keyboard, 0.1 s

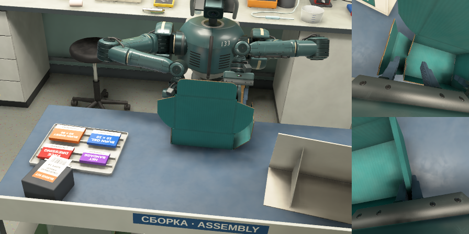R 30 975 1370, -4 95 -30, -99 0 11, 8. L 258 874 1343, -5 85 -52, -100 -2 6, 51. Base. Camera 1013, 2 57 82, 100 -3 0

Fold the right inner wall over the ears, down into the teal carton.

R> x8 L> d17 r4 s7 i3 e1 j1 z9
